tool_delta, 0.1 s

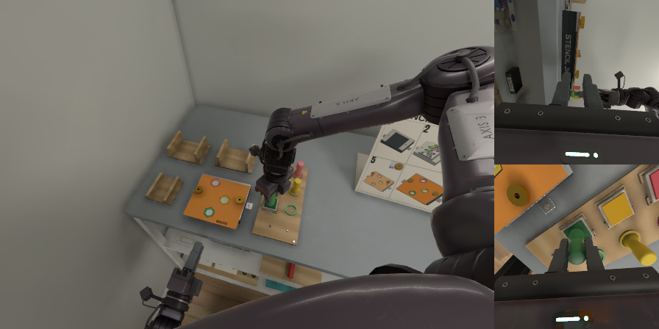R 77 624 358, 0 100 0, 70 0 71, 23. L -140 660 209, 27 -1 96, 0 -100 -1, 18. Base. Head -18 52. Camera 1554, 0 79 61, 100 0 0

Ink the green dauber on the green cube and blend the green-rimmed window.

R499500504500499501492 L501500501500500500500 B500500500
